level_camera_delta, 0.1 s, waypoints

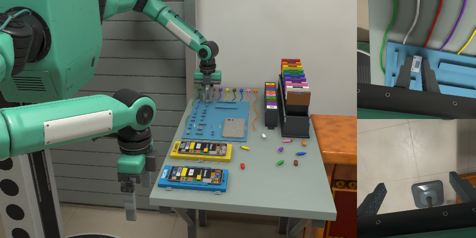R -100 517 734, 0 100 0, 18 0 98, 110. L 105 644 1622, -1 100 0, 99 1 -17, 18. Base. Camera 666, -1 41 91, 100 3 0

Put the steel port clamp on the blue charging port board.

R500500500500500500500 L500499500500500500494 B500500500
